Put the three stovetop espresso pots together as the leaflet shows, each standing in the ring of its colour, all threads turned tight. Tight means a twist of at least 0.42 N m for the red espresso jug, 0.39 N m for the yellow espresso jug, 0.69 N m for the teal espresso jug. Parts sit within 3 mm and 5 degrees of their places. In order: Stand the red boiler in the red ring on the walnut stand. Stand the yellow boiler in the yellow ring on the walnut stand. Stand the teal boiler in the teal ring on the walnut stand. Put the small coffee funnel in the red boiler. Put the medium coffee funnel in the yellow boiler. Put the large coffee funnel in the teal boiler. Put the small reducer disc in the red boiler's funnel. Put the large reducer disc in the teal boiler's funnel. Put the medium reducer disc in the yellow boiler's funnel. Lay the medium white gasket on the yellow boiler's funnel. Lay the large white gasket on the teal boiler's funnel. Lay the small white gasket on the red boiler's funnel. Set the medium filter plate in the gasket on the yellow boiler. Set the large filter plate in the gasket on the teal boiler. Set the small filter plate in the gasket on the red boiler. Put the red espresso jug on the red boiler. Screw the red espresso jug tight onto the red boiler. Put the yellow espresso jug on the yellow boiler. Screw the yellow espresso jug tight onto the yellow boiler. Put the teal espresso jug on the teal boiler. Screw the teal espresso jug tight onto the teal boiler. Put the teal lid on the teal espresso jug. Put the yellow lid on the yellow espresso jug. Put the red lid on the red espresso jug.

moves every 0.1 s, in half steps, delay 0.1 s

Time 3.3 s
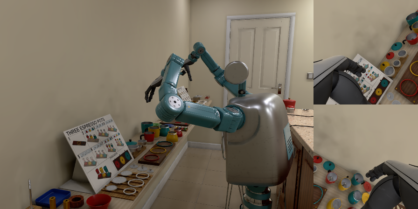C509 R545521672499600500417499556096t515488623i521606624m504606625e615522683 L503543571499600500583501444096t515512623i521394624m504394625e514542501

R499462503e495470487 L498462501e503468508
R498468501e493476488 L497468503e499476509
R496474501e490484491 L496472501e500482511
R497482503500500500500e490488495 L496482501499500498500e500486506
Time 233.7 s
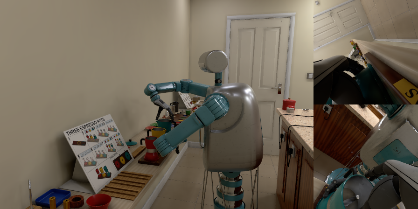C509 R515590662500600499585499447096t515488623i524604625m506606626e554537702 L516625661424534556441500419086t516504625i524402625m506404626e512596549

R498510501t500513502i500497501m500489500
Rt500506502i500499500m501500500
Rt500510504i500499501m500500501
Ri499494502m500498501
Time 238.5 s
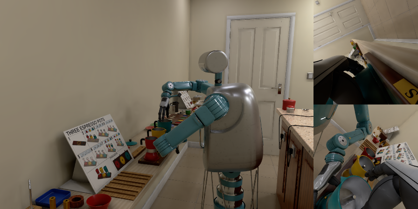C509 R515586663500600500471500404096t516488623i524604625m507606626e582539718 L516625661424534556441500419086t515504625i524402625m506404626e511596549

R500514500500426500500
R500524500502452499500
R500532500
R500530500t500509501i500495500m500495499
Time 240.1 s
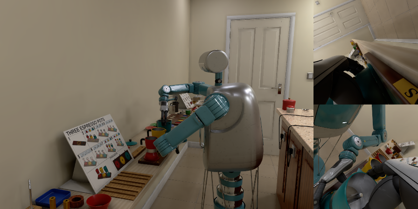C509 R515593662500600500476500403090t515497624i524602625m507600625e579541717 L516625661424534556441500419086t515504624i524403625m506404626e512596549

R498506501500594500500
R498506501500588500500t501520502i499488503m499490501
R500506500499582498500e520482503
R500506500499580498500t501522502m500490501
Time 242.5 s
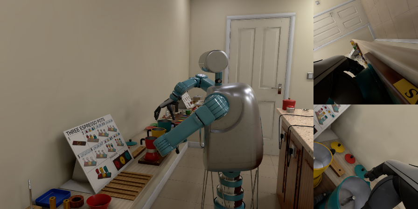C509 R515587662501600501400501507096t516487623i524601626m506606625e583528716 L516625661424534556441500419086t515505624i524403625m506404626e511596549

R501500502498410501500e540516511
R498500501496414501500
R496498501497418503500
R497500503499418503500e479528501 Le501502502
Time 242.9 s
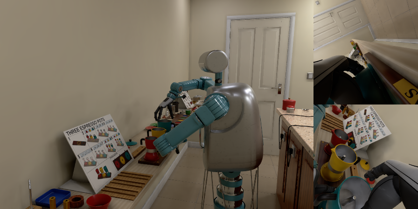C509 R515587662500600500417500445096t516487623i524601626m506606625e592533720 L516625661424534556441500419086t515505624i524403625m506404626e511596549

R498502501500410500500e458538496
R500504500502398499500
R498502501500390500500
R498500501500388500500
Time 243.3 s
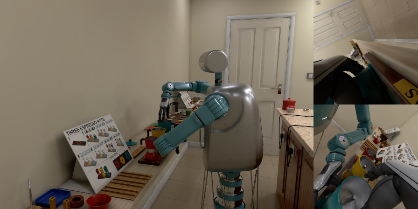C509 R515587663500600500472500404096t516487623i524601626m506606625e584539719 L516625661424534556441500419086t515505624i524403625m506404626e511596549

R499506498500404500500e421502465
R499516498500428500500
R500524500503458501500
R501532502502482499500t499501500i500502499
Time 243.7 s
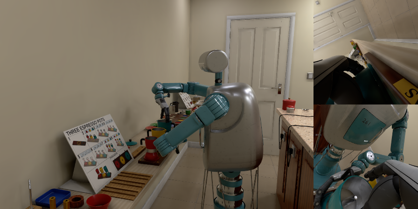C509 R515589662500600499534499406096t516487623i524601626m506606625e568541712 L516625661424534556441500419086t515505624i524403625m506404626e512596549

R501528502t499506502i500497500m500494500
R499518503t499510502i500502500m500489500
R497512503t500509501m500488500
Rt500510502i500497501m500499500
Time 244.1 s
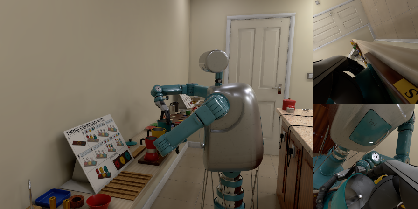C509 R515593662501600499539498408094t515492624i524603625m506599625e566543711 L516625661424534556441500419086t515505624i524403625m506404626e512596549

Rt501524503i499487503m500492501
R499506503t501539502i499479504m500484501
R499506503503502501500t501542500i498477504m500481500
R500508500503514501500t502542498i498476503m500479499
R502508499502536499500t502541498
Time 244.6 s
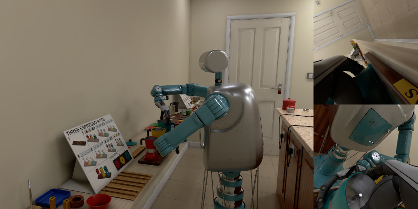C509 R515593662500600499538499408090t515496625i524602625m506600626e566544711 L516625661424534556441500419086t515505624i524403625m506404626e512596549

R502508499502566499500e555496529
R500508500502596499500e577492536
R500508500502608499500e584490533
R500508500500604500500e577488525
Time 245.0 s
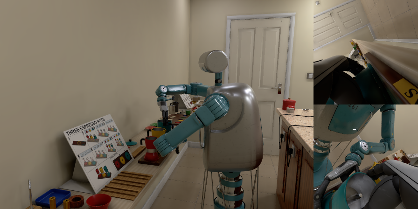C509 R515593662500600500494500400088t514496625i525600626m506599625e577543716 L516625661424534556441500419086t515505624i524403625m506405626e511596549

R498510501500598500500
R498510501502592499500
R498510501502588499500
R498510501499586498500
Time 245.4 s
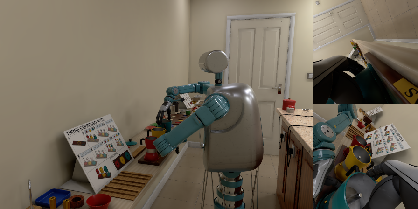C509 R515593662500600500429500429088t515496625i525600626m506599625e590540720 L516625661424534556441500419086t515505624i524403625m506405626e511596549

R499510503499586498500
R499510503501588497500
R499512503501596497500
R497512503499606498500t503541499
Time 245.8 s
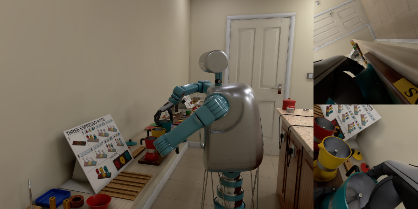C509 R515593662500600500401500485088t515496625i525600626m506599625e589539720 L516625661424534556441500419086t515505624i524403625m506405626e511596549

R497512503499614498500
R498512505501618497500e384484445
R499512504501618497500e390472432
R499514504501618497500e405444422
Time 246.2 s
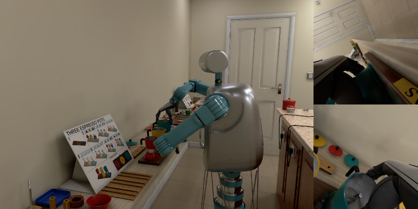C509 R514593662500600499421500561088t515496624i525600626m506598625e568536712 L516624661424533556441500419086t515505624i524403625m506404626e511596549

R499512504501598497500e431438427
R502512506501568497500t510541499i496479503e462456448
R505512507499540498500t517541500i494479503e481478471
Rt521540499m496477499 L498502501498496501500
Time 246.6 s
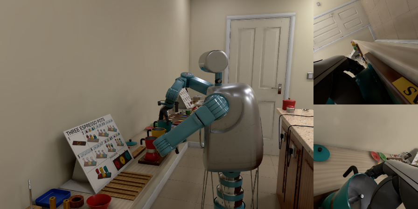C509 R514593662499600500475500597087t504498623i528599626m509600625e554525698 L516625661425534557440500420086t513504624i524403625m506404626e511595548

Rt523540499
Lt507459498
Rt523540499i492478502
R504510505497504497500t523540498m495478499
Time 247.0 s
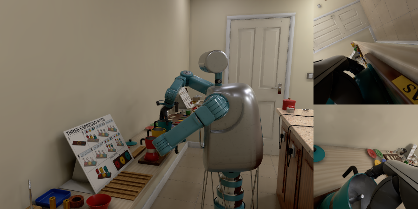C509 R514593662499600501479499598087t507498624i528599626m509600625e553523697 L516625661426534558439500421086t512504624i524403625m506404626e510595548

R504508505497492497500t520540499i493479502m496478499 L501502502
R501508504497488499500t510518502i497491502m498490500 Lt508459498i497525501
R501506504497496499500t495500499i502500500m502500500
R501506504497502499500t493500499i502501500m502502500
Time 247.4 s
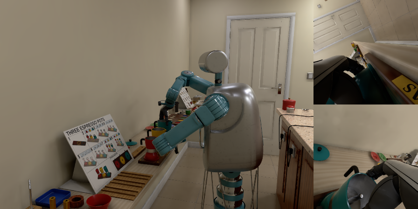C509 R514593662500600501469499595088t514497624i525599626m507599625e555523698 L516625661426534558438500421086t514505624i524403625m506404626e510595548

Rt494500500i501501500m502502500 L498502501
Rt497500501i500502500m501503500
Rt498500501i500501500m500504500
Rt501498500i498502499m499505500
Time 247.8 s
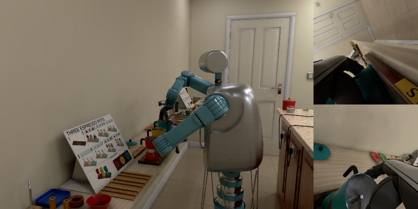C509 R514594662500600500469500595096t510490623i527603625m509601625e555523698 L517625661425534556440499420086t516504624i523402625m506404626e511595549

Rt504499500i497503499m498504500
R501500502t505500501i496504499m498502500 L497502499500496500500
R501496502t506501501i496504499 L499502496500492500500
R499488503t505502501i498502499m499500500 L501502496500492500500t502475501i499515501m500512499
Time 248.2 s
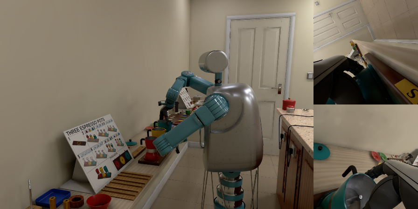C509 R515594662500600500469501595096t512486622i525605625m508606625e555523699 L517625661424534555441499419086t516504624i523402625m505404626e511596549

R499478503t504502501i501500500 L501500497t500496500i500503500m500502500
R499476503i501500500 Lt500501500i500499500m500499500
Rt501502501 L502498499501498502500t500501500i500499500m500499500
Rt499501500 Lt500501500i500498500m500498500
